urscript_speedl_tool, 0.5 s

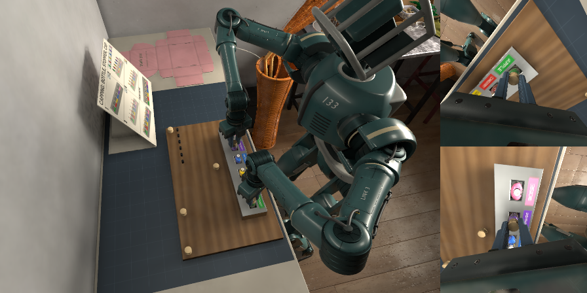R 56 837 691, 0 100 0, 86 0 51, 21. L 109 837 448, 0 100 0, -73 0 -69, 21. Base. Camera 914, 0 78 62, 100 0 0

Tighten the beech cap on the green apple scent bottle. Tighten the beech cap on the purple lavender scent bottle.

speedl(in_tool([0.000, 0.001, 0.001, 0.00, 0.00, 0.01]), a=5) # right
rq_move(174) # right
speedl(in_tool([0.000, 0.000, 0.000, 0.00, 0.00, 0.00]), a=5) # left
rq_move(174) # left
set_base([0.000, 0.000, 0.000])
